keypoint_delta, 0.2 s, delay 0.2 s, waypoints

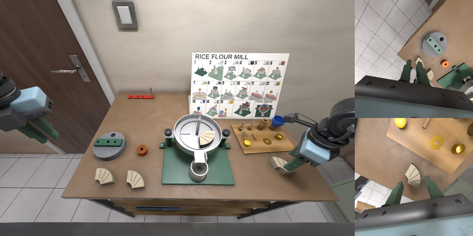R 385 409 189, 0 100 0, 70 0 72, 56. L -339 274 192, 0 100 0, 86 0 51, 15. Base. Head 0 47. Camera 475, 0 73 68, 100 0 0

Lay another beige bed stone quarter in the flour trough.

R501537500498501499498501500 L500499500 B500500500 E500499
